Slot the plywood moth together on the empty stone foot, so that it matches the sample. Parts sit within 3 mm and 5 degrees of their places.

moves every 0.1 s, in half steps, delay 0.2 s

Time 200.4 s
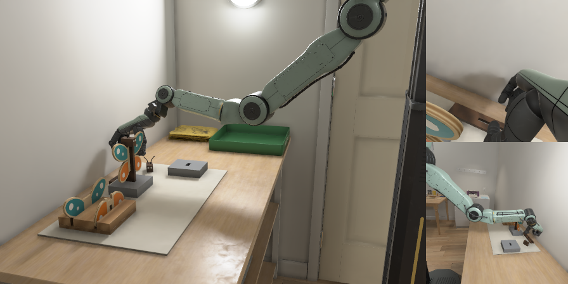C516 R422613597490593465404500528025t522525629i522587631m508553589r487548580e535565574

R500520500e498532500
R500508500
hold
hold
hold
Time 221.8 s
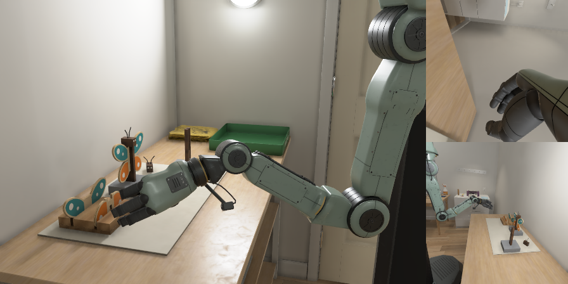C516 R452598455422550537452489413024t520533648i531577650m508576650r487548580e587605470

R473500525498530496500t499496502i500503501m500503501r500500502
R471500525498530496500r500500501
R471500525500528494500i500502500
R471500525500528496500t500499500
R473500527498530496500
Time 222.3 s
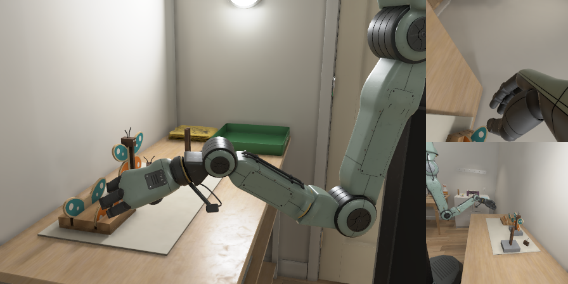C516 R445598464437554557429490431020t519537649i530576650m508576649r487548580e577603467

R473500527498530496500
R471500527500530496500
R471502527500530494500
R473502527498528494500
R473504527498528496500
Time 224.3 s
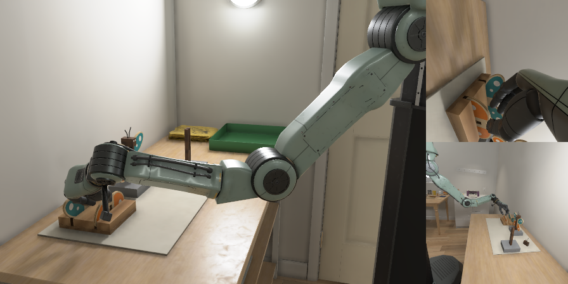C516 R426606493517562577402502520022t519536649i531577650m508576650r487548580e530577459

hold
R502514508
R503530516t500502500i500499500m500499500
R503536518t500504500i500496500m500496500
R503530516t500501500i500501500m500500501
R503518510t501507498i500497499m500497499r500500499
Rt500501500i500499500m500499500r499500500
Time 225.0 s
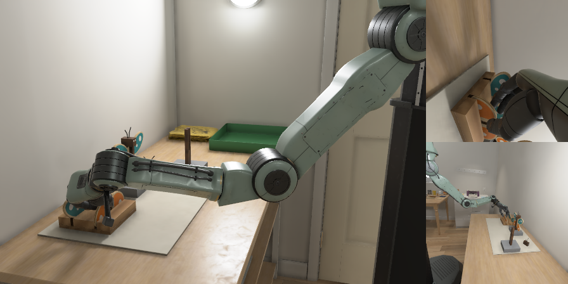C516 R426612496517562577402502520018t519537649i531575650m508575650r487548580e531578461

R500500500t500503499i500499500m500498499r499500500
Rt501510497i499496499m500495498r500500498
R500500500t502519493i499491497m499491496r501500496
Rm499492497
Rt501511496i500496499r500500497
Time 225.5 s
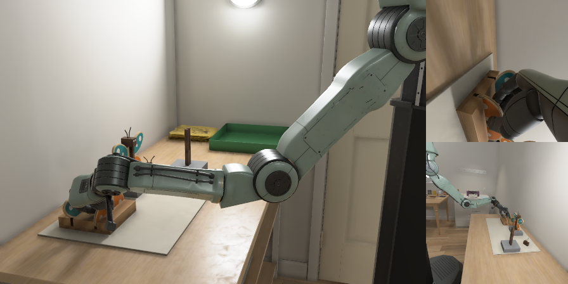C516 R426614497517562577402502520009t520544647i530573649m508571649r486548579e532579461

Rt501513495i499495498m500493497r500500497
Rt501514495r500500497
Rt502515495i499494498m500492497r500501497
Rr500501497
Ri499493498r500501497
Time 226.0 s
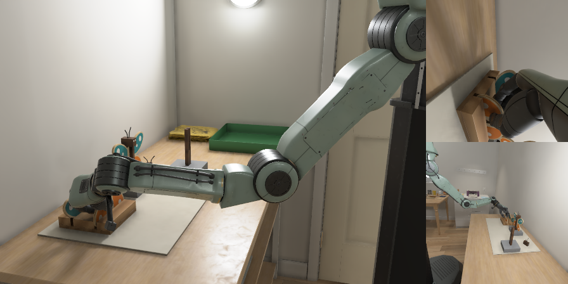C516 R426614497517562577402502520001t520549646i530569648m508569648r487549573e532579461

Rt501516494m499491496r500501497
R500498500
R500488500
R500474502i499492498r500502499
R506454506500494500500
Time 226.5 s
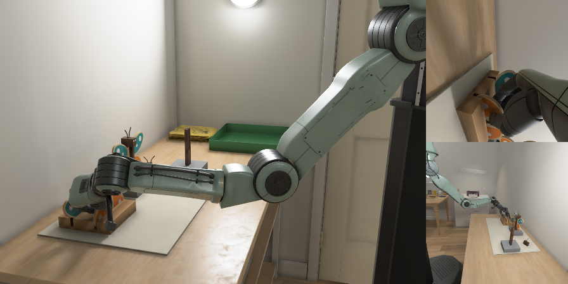C516 R426614497517562577402502520001t520549646i530569648m508569648r487550569e532579461

R515442511500488500500
R525438523500484500500t501517494m499490496
R532440532500482500500
R536442540500480500500
R542440546500476500500
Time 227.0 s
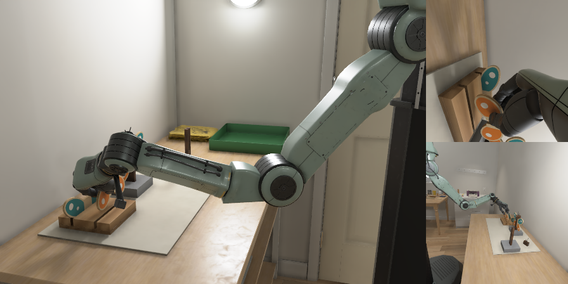C516 R429601500510562578401502511001t520549647i530569649m508568648r487552568e536583464

R549438552500474500500i498491497
R553438559500474500500
R553440565500472500500
R554444569500470502500
R556450573500470500500
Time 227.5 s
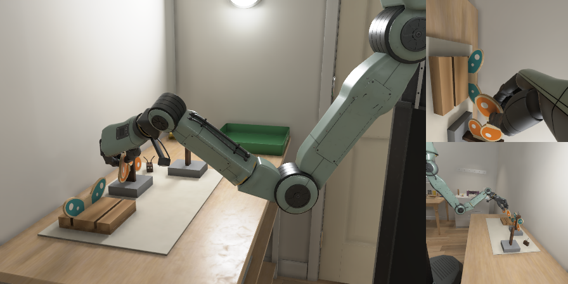C516 R441584513490562578401501487000t520549647i530569649m508568649r487552568e548591473

R556456577498468500500
R554462579498468500500
R550470580500470500500
R548476582498470500500
R546482584498468500500
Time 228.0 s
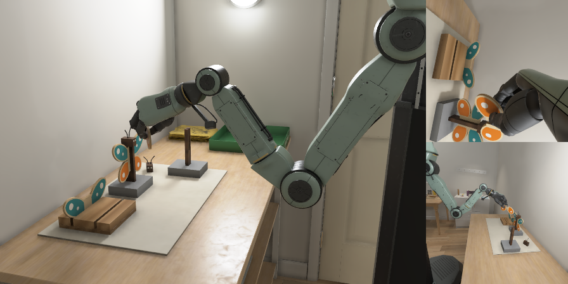C516 R455570532466562571410499457000t520549647i529569649m508568649r487552568e555594488

R547486588498468500500
R547494594498468500500
R545498598498466500500
R543504600498466500500
R541508600498468500500
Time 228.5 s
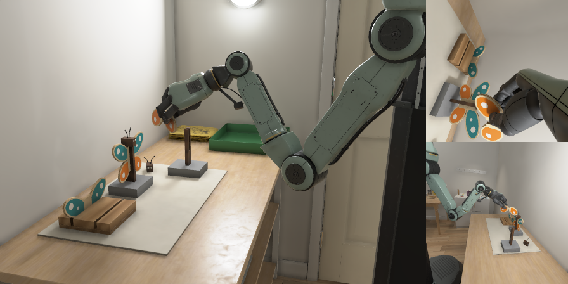C516 R468565555445562556428498431000t520549647i529569649m508568649r487552568e561591507

R539512598498468500500
R535514590498470500500
R530514581500472502500
R524516573500474500500
R521518565500478500500
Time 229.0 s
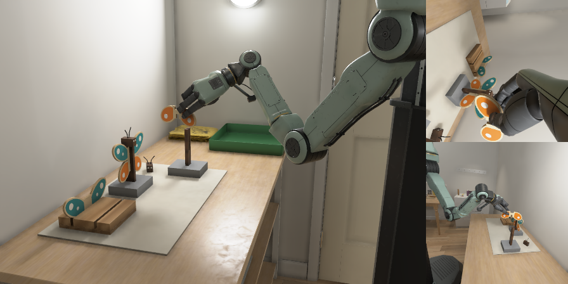C516 R478568581429562535453496412000t520549647i530569649m508568649r487552568e566580530

R519520557500478500500
R515520549500480500500
R510524534500484500500
R505530516500490498500
R502522504502496498500
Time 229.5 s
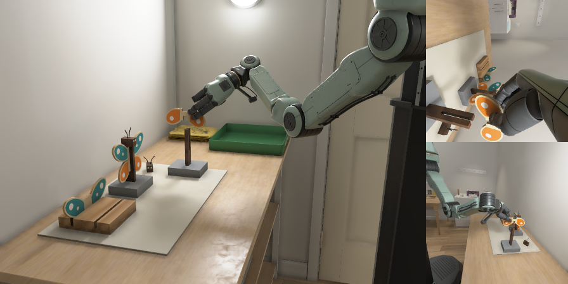C516 R484573597422560516476495403000t520549647i529569649m508568649r487552568e566565545

R500508500
hold
R500500500
hold
hold
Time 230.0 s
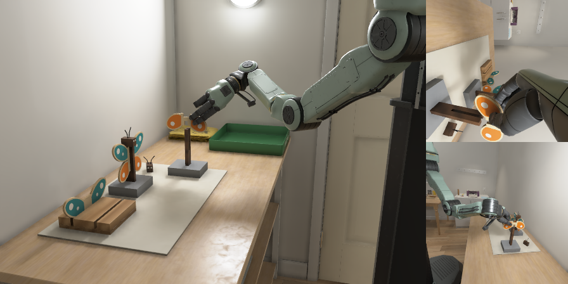C516 R484577599421561513481496402000t520549647i529569649m508568649r487552568e566562547

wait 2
R504504498504494496500
R506510498508490494500
R504508500506494496500
R502506498
R500504498
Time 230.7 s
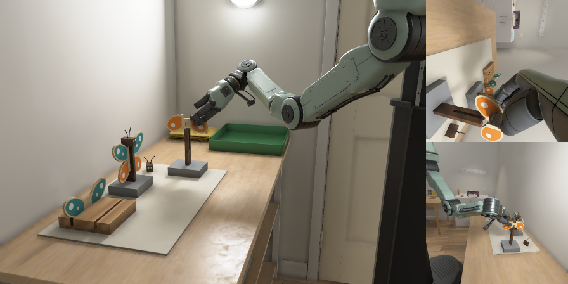C516 R485579599423562512484499401000t520549647i529569649m508568649r487552568e565561548

R500504500t500517493i499490496m500491496
R500504500
R500506500
R500514500
R502520500
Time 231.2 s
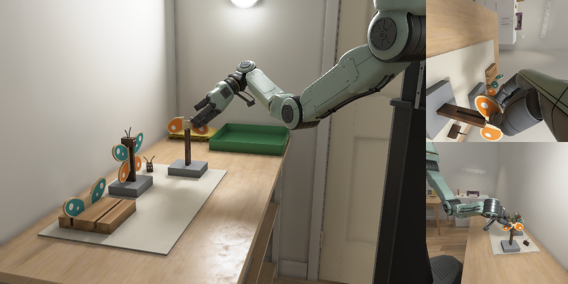C516 R485580599423563512485500401000t520549647i530569649m508568649r487552568e565561548

R502520498
R500518500
R500510500
R500504500
hold
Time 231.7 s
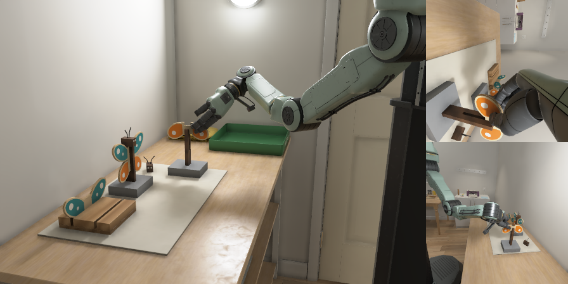C516 R485585599423563512485500401000t520549647i530569649m508568649r487552568e566563547

hold
hold
hold
R500524498498502504500
R500550498496502506500
R500560498
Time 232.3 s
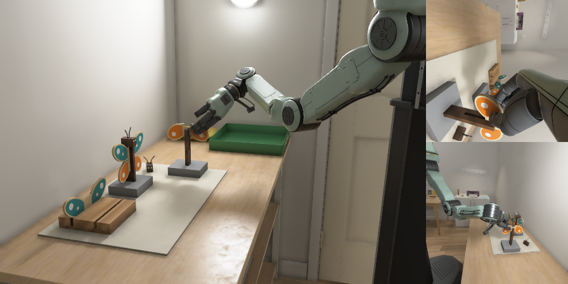C516 R485586599423563512485500401000t520549647i530569649m508568649r487552568e566563547

R500552502500502500500
R500536500
R502520498
R502512498
R500512500
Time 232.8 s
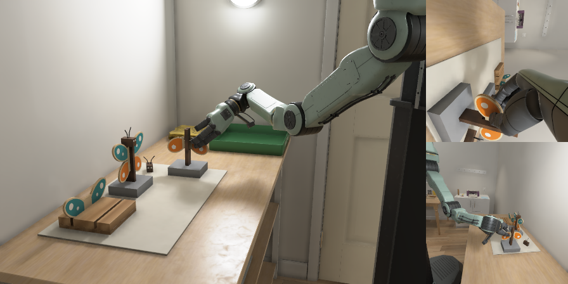C516 R485599599422561512484498401000t520549647i530569649m508568649r487552568e567566545

R500516500
R500520500
R500516500
R500508500
hold
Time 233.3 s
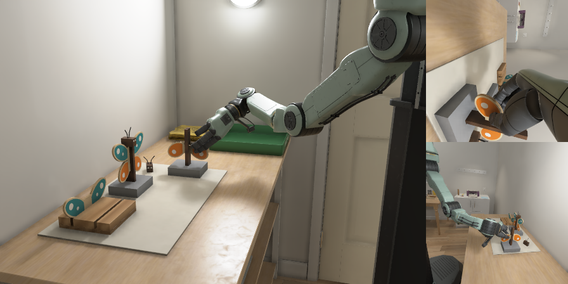C516 R485604599422561512484498401000t520549647i530569649m508568649r487552568e567566545

hold
Rt500513495i499493498m499493497
Rt500504498i500498499m500497499
Rt500499500i500501500m500501500
hold
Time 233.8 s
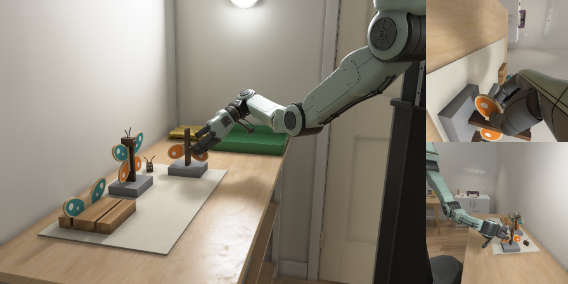C516 R485605599422561512483498401001t520549647i530569649m508568649r487552568e567566545

Ri500501500m500501500
Rt500499500i500501500m500501500
R502498500
R512488497t500497500i500503500m500503500
R522476497
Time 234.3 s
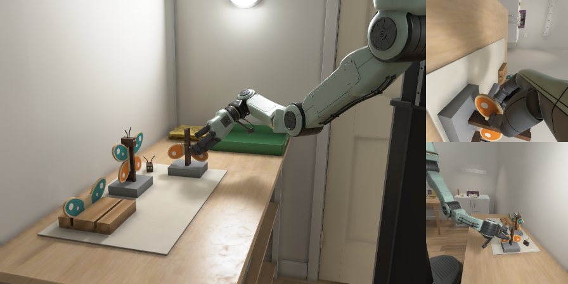C516 R485605599422561512483498401005t520546647i530571649m508570649r487552568e567566545

R532464496t500495500m500503500r500498504
R536458494t499495501r500499506
R522472495t499495501r500499506
Rr500499506
Rr500498505
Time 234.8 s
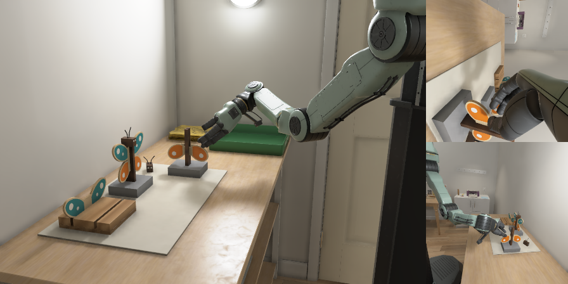C516 R492596598422561513483499401014t520541648i530574649m508574649r487551572e571570543

Rm500501500r500498504
Rt500499500r500499503
hold
hold
R500498500
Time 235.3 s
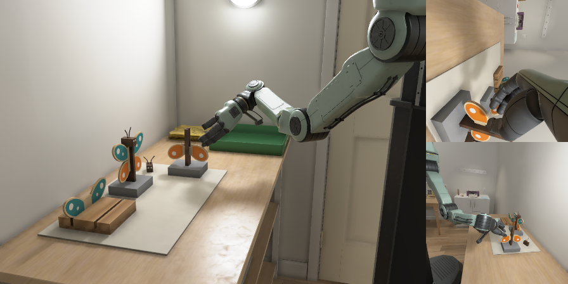C516 R492596598422561512483498401017t519538648i530574649m509575649r487548579e571570543

hold
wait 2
R487492485500508500500t500498500i501503500m500502500
R472482467500516500500
R462470452500520500500
R455460444500522502500
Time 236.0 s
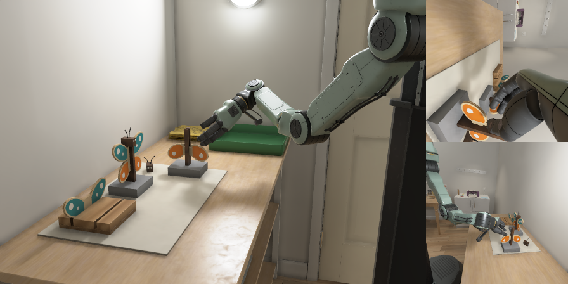C516 R490595596422561515479498402020t519537648i531576649m509576649r487548580e571571542

R449456439500524502500
R445452433500526502500
R440450427500528502500
R440452423498528500500
R440454421498526500500
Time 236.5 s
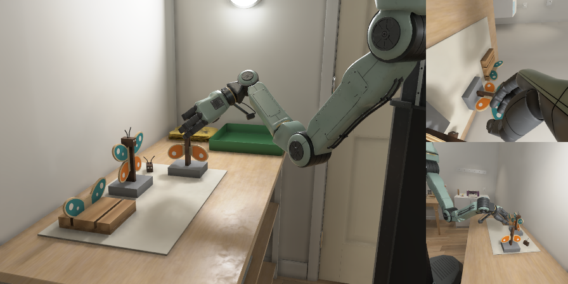C516 R477583580428561534456499410022t519536648i531577649m509577649r487548580e568583527

R440456421500526502500
R440460419500528502500
R440462417500528502500
R440466417502526500500
R440470415502528500500
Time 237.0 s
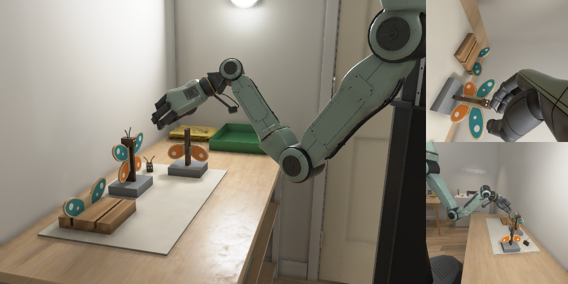C516 R460571559440562551434498425022t519536648i531577649m509577649r487548580e560588512

R440474413500528500500
R437478411500528500500
R437482411500528500500
R437488411500530500500
R437494411502530500500
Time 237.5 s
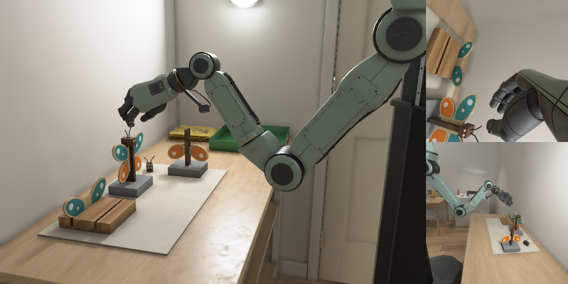C516 R443563536458562566416499446022t519536648i531577649m509577649r487548580e547587496

R437502409502530500500
R437510409502530500500
R437516411502530498500
R440526417500528498500
R444536427500526500500
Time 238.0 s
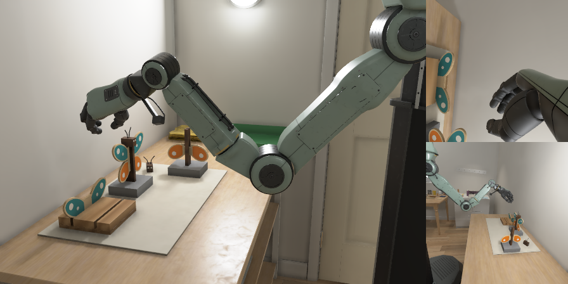C516 R426563511479562576403499474022t519536648i531577649m509577649r487548580e533581477

R451542436502524500500
R457548448500522498500
R462556458500520498500
R469562472500518498500
R475568483500516498500
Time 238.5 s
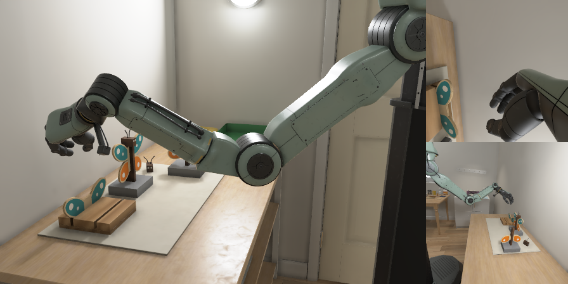C516 R414572494498562578400500497022t519536648i531577649m509577649r487548580e523570462

R478574493500514500500
R484582505498514500500
R491588516498512498500
R499580524498508498500
R503566528498506500500
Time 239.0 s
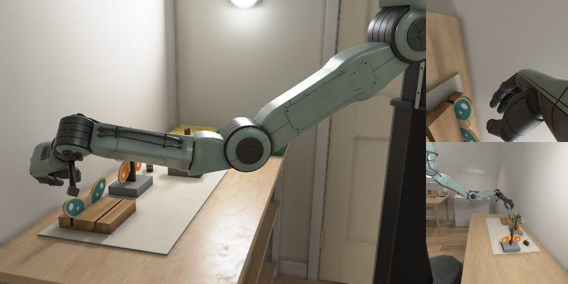C516 R407593490513561578401501516022t519536648i531577649m509577649r487548580e516560457

R503544524500504500500
R503520512
R502508504
hold
hold
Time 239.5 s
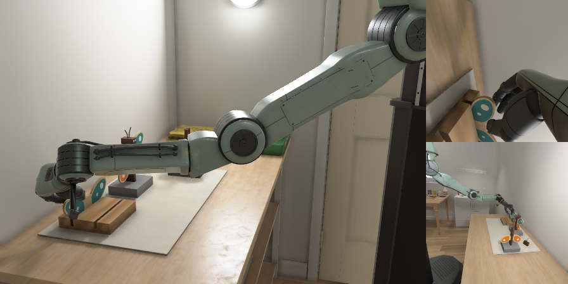C516 R408606495516561577402501520022t519536648i531577649m509577649r487548580e513556459

hold
hold
R500502502
R503516510
R503530518t500501500m500499500
R503536520498500498500t500504500i500496500m500496500
